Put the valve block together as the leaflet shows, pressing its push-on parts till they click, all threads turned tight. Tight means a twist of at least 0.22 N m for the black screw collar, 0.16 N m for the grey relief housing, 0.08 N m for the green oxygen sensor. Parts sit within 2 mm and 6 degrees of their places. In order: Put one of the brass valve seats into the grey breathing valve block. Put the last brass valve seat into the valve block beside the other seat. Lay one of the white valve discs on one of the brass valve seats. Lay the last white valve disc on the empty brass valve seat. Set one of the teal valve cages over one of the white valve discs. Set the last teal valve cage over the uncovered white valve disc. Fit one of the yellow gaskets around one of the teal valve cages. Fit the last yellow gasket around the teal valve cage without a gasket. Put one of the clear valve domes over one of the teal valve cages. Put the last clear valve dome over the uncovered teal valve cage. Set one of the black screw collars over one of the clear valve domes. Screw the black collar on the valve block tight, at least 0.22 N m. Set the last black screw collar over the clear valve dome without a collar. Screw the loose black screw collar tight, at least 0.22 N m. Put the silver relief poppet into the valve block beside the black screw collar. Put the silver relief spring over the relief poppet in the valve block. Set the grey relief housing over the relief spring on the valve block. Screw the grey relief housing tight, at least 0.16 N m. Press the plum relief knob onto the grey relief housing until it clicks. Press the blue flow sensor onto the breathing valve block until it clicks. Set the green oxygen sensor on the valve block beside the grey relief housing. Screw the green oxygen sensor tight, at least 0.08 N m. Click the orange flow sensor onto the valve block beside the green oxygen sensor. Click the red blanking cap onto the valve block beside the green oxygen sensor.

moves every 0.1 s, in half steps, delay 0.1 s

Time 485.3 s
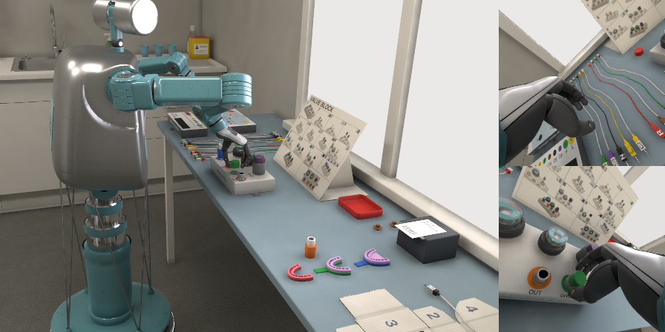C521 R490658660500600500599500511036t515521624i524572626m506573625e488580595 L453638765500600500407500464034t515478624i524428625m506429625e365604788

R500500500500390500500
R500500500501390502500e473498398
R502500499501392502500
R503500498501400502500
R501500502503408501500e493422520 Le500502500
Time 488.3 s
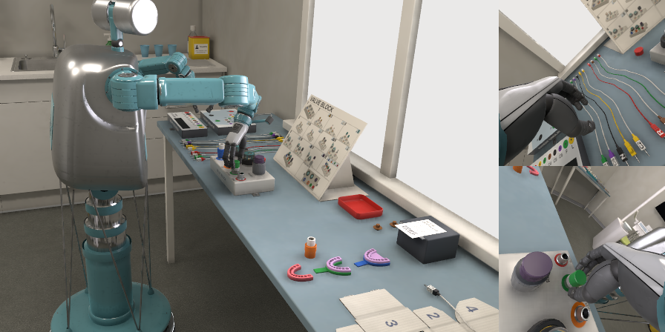C521 R490658660500600500446500416037t515521624i524572626m507573625e487586620 L453638765500600500407500464034t515478624i524428625m506429625e366605788

hold
Rt500504500i500496500m500497500
Rt500506500i500494500m500495500
Ri500494500m500495500
Rt500505500i500494500m500495500
Rt500505500i499499500m500495500
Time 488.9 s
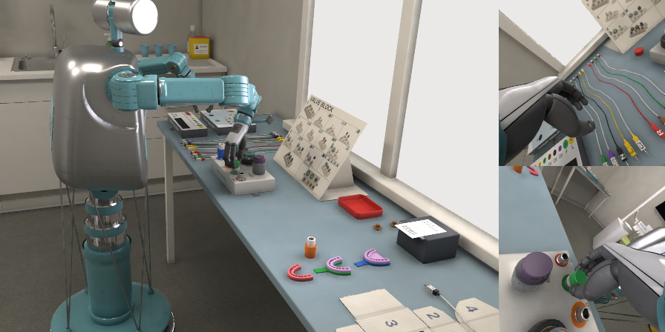C521 R490658660500600500445500416025t515527625i524567626m507567626e487586620 L453638765500600500407500464034t515478624i524428625m506429625e366605788

Rt500501500i499497500m500499500
Rt501508498i499494498m499497498
Rt502515495i499490497m499494497
R500500500500510500500t501514496i499491497
R500500500500548500500t501514496i499490498m500493498e503504485
R500500500500588500500
R502500499500608500500t502514496e510510444
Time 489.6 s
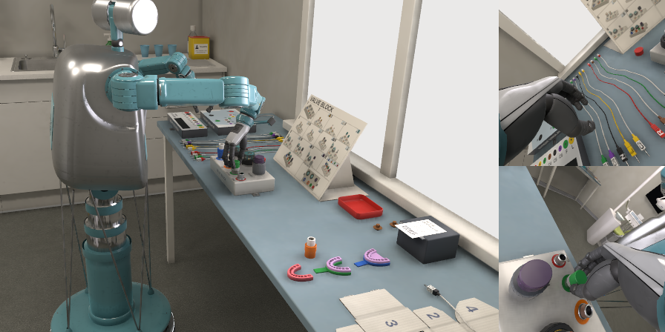C521 R490658660500600500422500438023t515528624i525566626m506566625e488587616 L453638765500600500407500464034t515478624i524428625m506429625e365604788

R502500499500612500500
R503500501500612500500t502516496i498491497m500493498e506502416
R502500499500612500500t502518495i498489497m500492497
R502500499502612499500t502519494i497488496m500491497e495494402
R502500499502612499500
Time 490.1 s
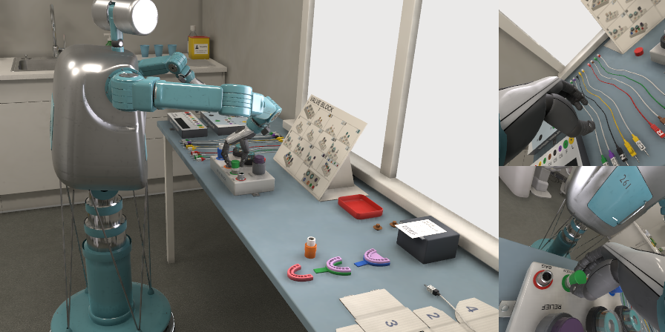C521 R490658660500600499406500533023t514528624i525566626m507566625e488587595 L453638765500600500407500464034t515478624i524428625m506429625e365604788

R502500499502612499500e482482402
R502500499500608500500
R502500499500598500500e480464436
R502500499502588499500
R502500499502576499500
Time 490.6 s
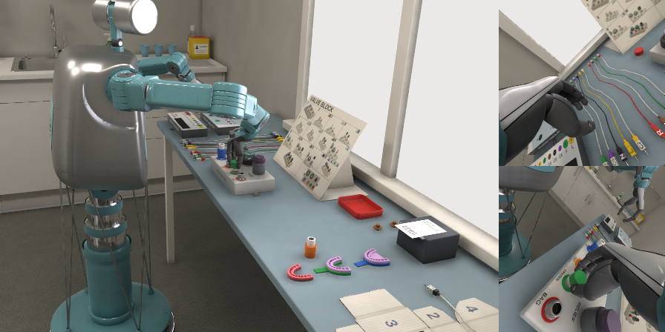C521 R490658660500600499470501595023t515528624i524566626m507565625e484580576 L453639765500600500407500464034t515478624i524428625m506429625e365604788

R502500499502560499500e494434506
R502500499499548498500e497440515
R502500499499542498500e497466506
R499500498500542500500
R499502498500548500500
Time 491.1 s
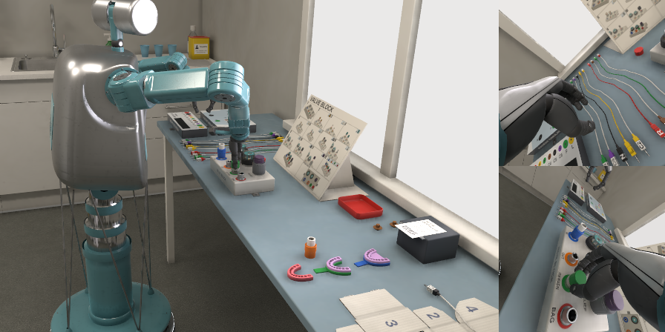C521 R490658660500600500515500599023t515528624i524566626m507565625e482571576 L453639765500600500407500464034t515478624i524428625m506429625e366605788

R499502498498564501500t502517495i498490497m499493497e498554476
R499502498498578501500t503519494i498489497m499492497
R500500500500592500500
R502500499502604499500e517548543
R500500500501612497500t503519494
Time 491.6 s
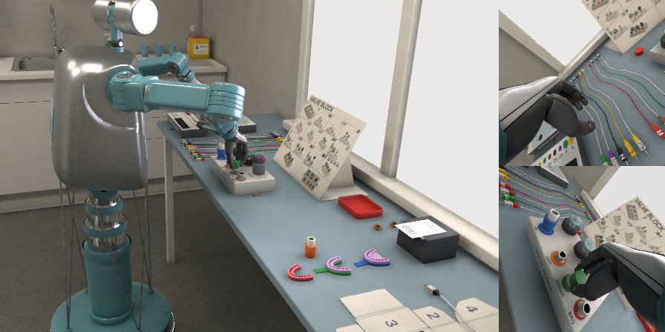C521 R490658660499600500576501564023t515528624i524566626m506565625e484584576 L453638765500600500407500464034t515478624i524428625m506429625e366605788

R500500500499614498500e527532597
R500500500500614500500
R501500502500612500500e512534603
R500500500498612501500e508512604
R500500500498612501500e503476604
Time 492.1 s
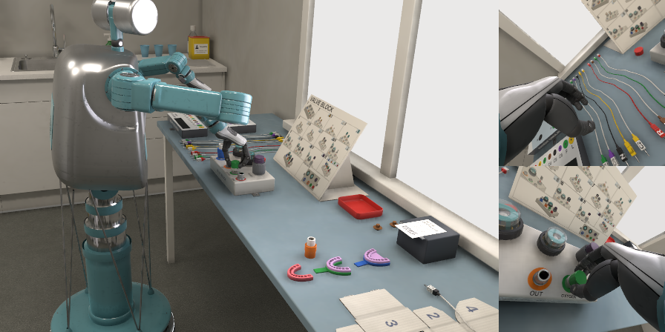C521 R490658660500600501595501470022t513528624i524565626m506565625e489592601 L453639765500600500407500464034t515478624i524428625m506429625e366605788

R500500500497584499500e499468576
R500500500497542499500t506518495i498490497
R499500498t508519495i498490497m500491497
hold
Rt510520495
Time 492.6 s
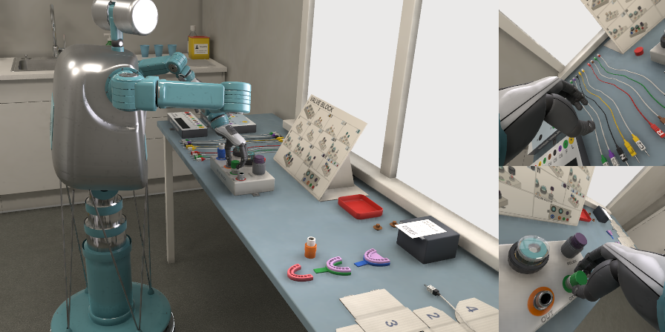C521 R490658660500600500577500436022t510529624i525564626m507566625e488588611 L453639765500600500407500464034t515478624i524428625m506429625e366605788

Rt507514497i498493498m500493498
R499500498500498500500t502504499i499498499m500498499
R499500498501494502500t500499500i500501500m500501500
R499500498501492502500t500499500i500501500
R499500498500492500500t500498500i500502500m500502500
R500500500500488500500t500498500i500502500m500502500
R500498500500486500500t501494500i500507500m500506500
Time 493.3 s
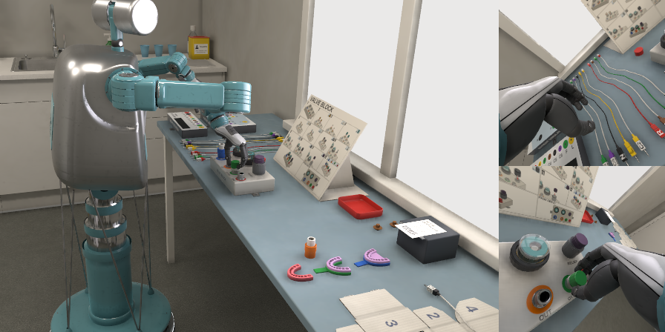C521 R489658660500600500581500441027t510526624i525567626m507568625e489588610 L453639765500600500407500464034t515478624i524428625m506429625e366605788

R500486500500490500500t503495500i499506500m500504500e502482495
R501472497t504497500i499504500e502470495
R504456491e500450491
R511448478t502500500e499444473
R523456448t502500500e498456439
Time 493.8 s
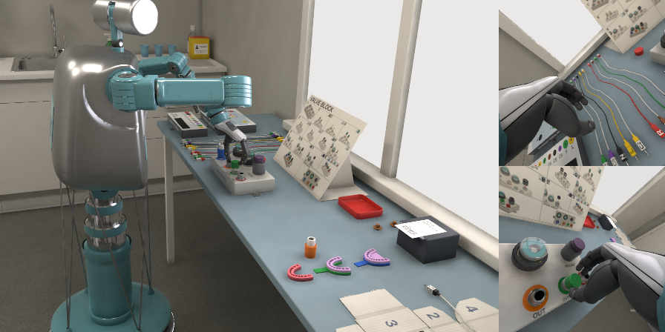C521 R490651659500600500584500446036t514521624i524573626m507572625e489578606 L453638765500600500407500464034t515478624i524428625m506429625e366604788

R537474419e496474406
R545492404e489488394
R547500400e481494392
R545504401e473500387
R545506401
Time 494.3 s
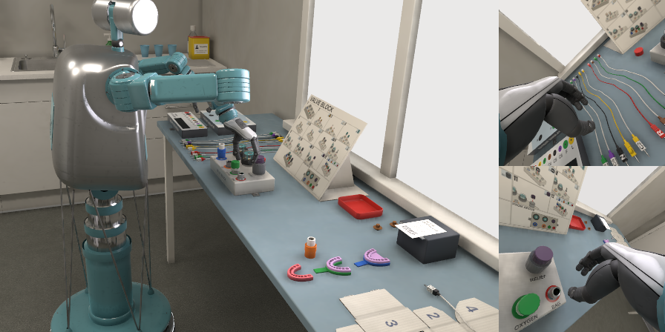C521 R500647637500600500584500446036t515521624i524573626m507572625e485575580 L453639765500600500407500464034t515478624i524428625m506429625e366605788

R546506398
R546506398
R546508398
R547506400
R547506400
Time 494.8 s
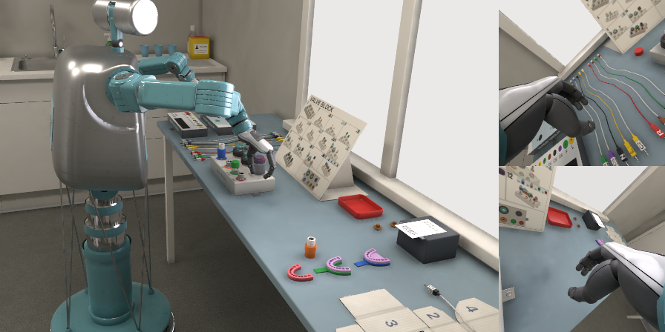C521 R512649611500600500584500446036t515521624i524573626m507572625e471579555 L453638765500600500407500464034t515478624i524428625m506429625e366605788

R547506400
R545506401e445512446
R545506401e450508457
R545506401
R546506398
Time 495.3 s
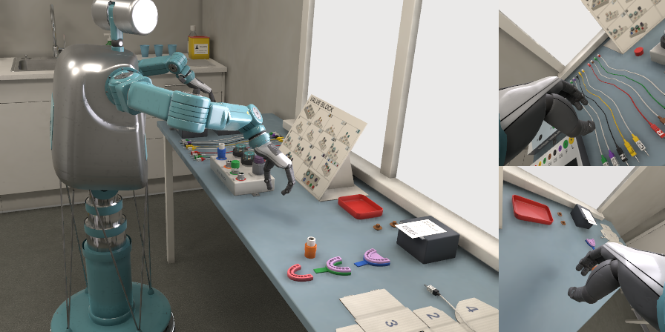C521 R524650584500600500584500446036t515521624i524573626m507572625e458582542 L453638765500600500407500464034t515478624i524428625m506429625e365604788

R547504400
R547506400
R544506399
R545506401
R541508410
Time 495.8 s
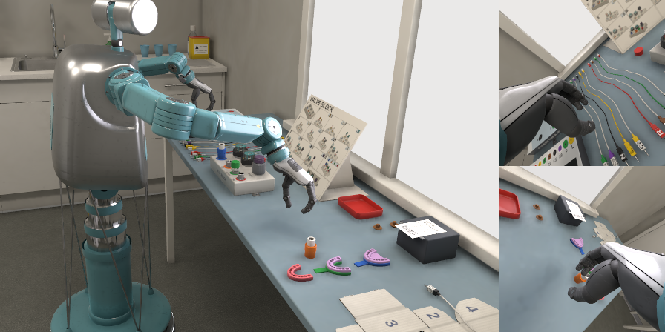C521 R536652558499600500584501446036t515521624i524573626m507572625e452585538 L453639765500600500407500464034t515478624i524428625m506429625e365604788

R535512423
R523520448
R514524472
R506516490
hold
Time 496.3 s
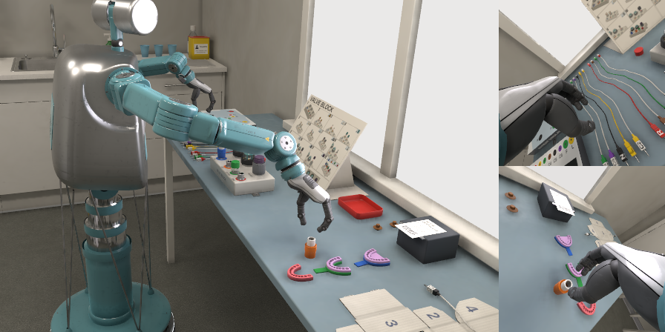C521 R543656543500600500584500446036t515521624i524573626m507572625e454585539 L453638765500600500407500464034t515478624i524428625m506429625e365604788

R500500500
hold
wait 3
R498518501
R499536503
R499542503
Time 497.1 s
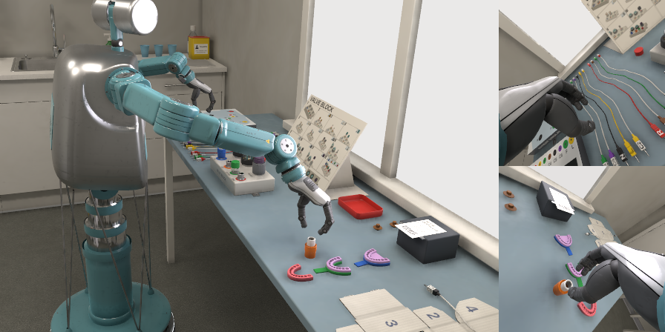C521 R543659543500600500584500446036t515521624i524573626m507572625e455586540 L453638765500600500407500464034t515478624i524428625m506429625e365604788

R498538501
R497532499
R500522500
R502512499
R500504500
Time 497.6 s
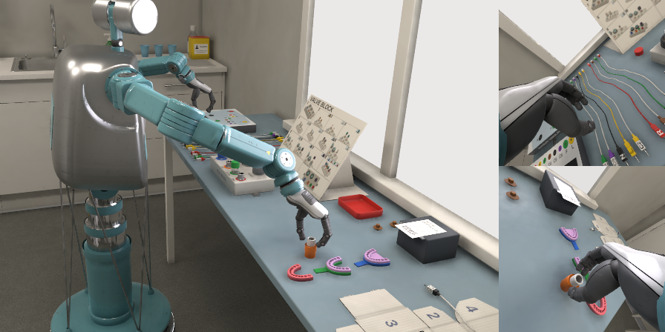C521 R543667544500600500584500446036t515521624i524573626m507572625e457587541 L453638765500600500407500464034t515478624i524428625m506429625e365604788

hold
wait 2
Rt500504500i500494500m500495500
hold
Rt500504500i500494500m500495500
Rt500504500i500494500m500494500
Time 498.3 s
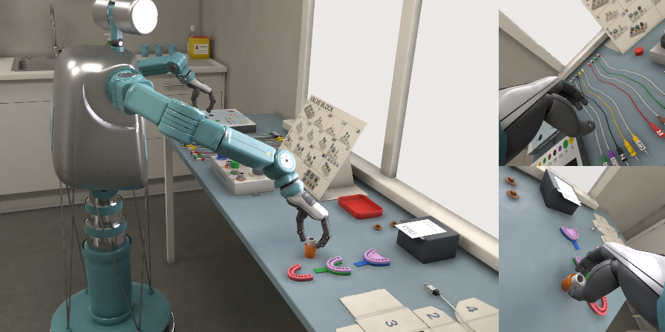C521 R542667544500600500584500446029t515525624i524568626m507568626e457587541 L453638765500600500407500464034t515478624i524428625m506429625e365604788

Ri500494500m500494500
Rt500504500i500494500m500494500
Rt500504500i500493499m500494499
Rt500504500i500494500m500494500
Rt499500500i500498500m500499500
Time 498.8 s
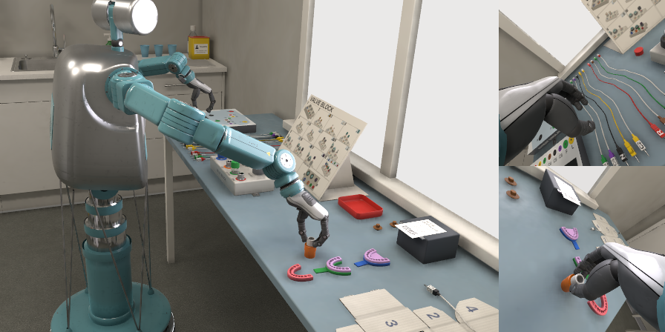C521 R542667544500600500584500446017t515528624i524559626m507560625e457587541 L453638765500600500407500464034t515478624i524428625m506429625e365604788

Rt501512497i499495498m499495498
Rt502525491i498490495m499490494
Rt504533486i497485493m499486492
hold
Ri496484494m499485493
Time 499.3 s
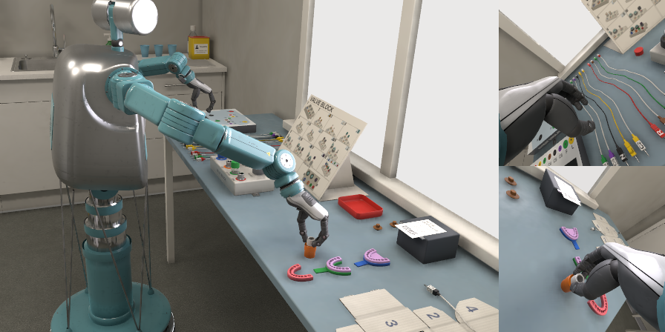C521 R542667544500600500584500446013t516531624i525558625m507559625e457587541 L453639765500600500407500464034t515478624i524428625m506429625e365604788

Rt503530488
hold
hold
R500488500
R500472500
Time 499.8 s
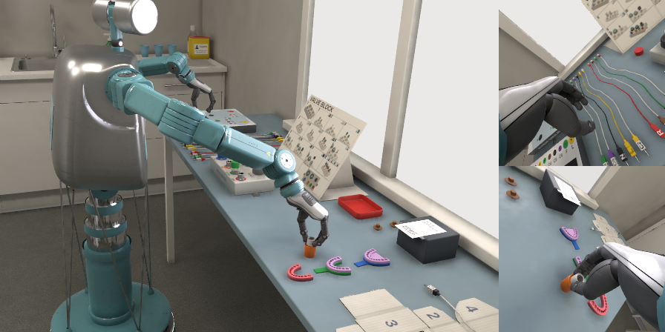C521 R542667544500600500584500446013t516531624i523559626m508560625e457587541 L453639765500600500407500464034t515478624i524428625m506429625e365604788

R500450500
R499432503
R493416516502496499500
R485410534500492500500
R472428561500488500500
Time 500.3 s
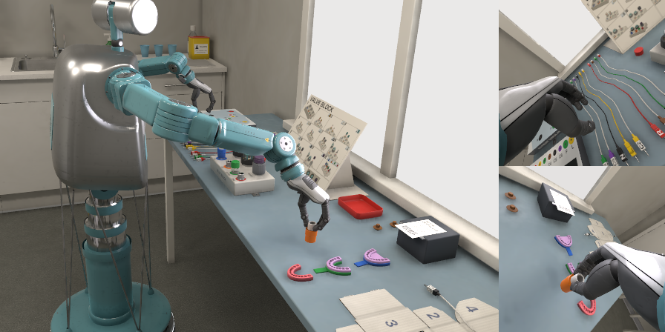C521 R542651546501600500585500447013t516531624i523559626m508560625e451585537 L453639765500600500407500464034t515478624i524428625m506429625e366604788

R462454583500486500500
R456478598501484502500
R454492602501484502500
R455498603501484502500
R455498603500484500500
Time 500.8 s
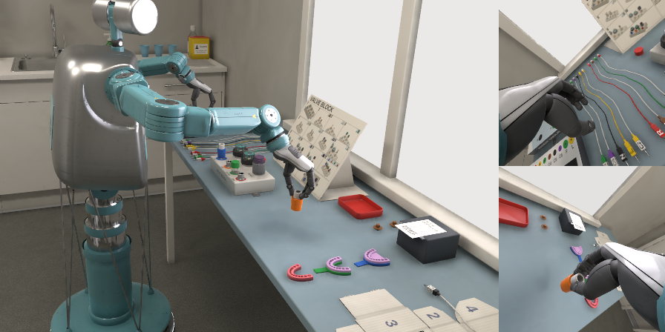C521 R531642569501600500591500459013t516531624i523559626m508560625e449585536 L453639765500600500407500464034t515478624i524428625m506429625e366604788

R454498606500482500500
R453498604501482502500
R453498604501484502500e538486522
R454498602501484502500e544480530
R454496602500484500500
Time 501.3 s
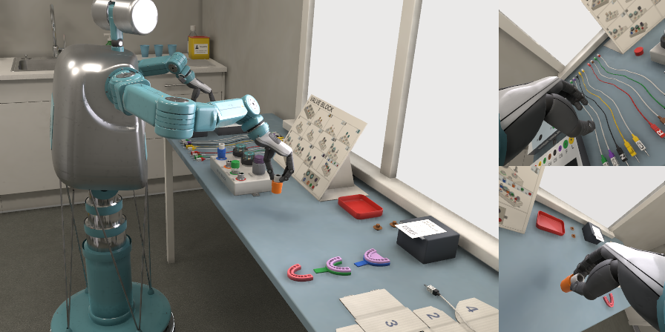C521 R519641596501600500596500473013t516531624i523559626m508560625e457582541 L453638765500600500407500464034t515478624i524428625m506429625e365604788

R455498603501484502500
R453496604501484502500
R453498604501484502500e561482564
R453498604500484500500e563480575
R455496603500484500500e559482581
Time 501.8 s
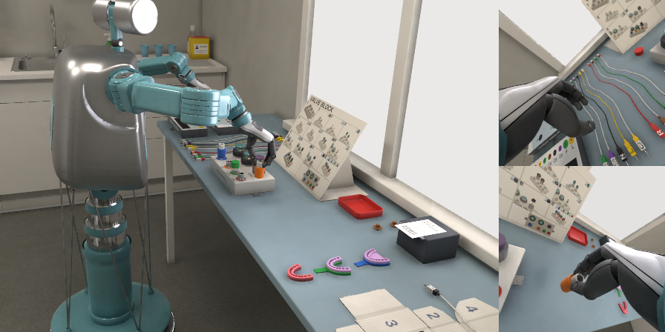C521 R507640623500600500599500487013t516531624i523559626m508560625e473578557 L453638765500600500407500464034t515478624i524428625m506429625e366605788

R452498603501482502500e553486587
R454496602501482502500e548488594
R454498602500484500500e544492604
R455498603500484500500m497484491e537492610
R453498604500484500500e529494610
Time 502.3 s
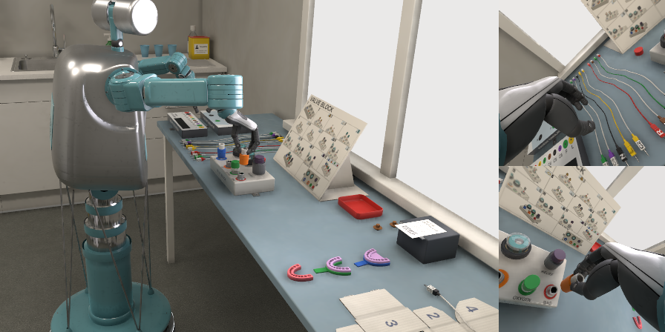C521 R495640650500600500600500502013t516531624i523559626m508560625e485575582 L453639765500600500407500464034t515478624i524428625m506429625e366605788

R454500602503484501500e518498607
R458508592503484501500t502529488i498483493m501486494e509504598
R464520580500486500500
R477532549500490500500
R491536521501492502500
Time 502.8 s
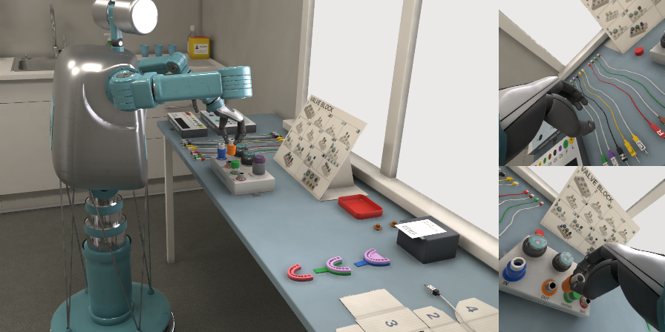C521 R484642674500600500599500515012t516532624i525558626m505559625e488577606 L453638765500600500407500464034t515478624i524428625m506429625e365604788

R499524503
R501510497502498499500
hold
hold
hold
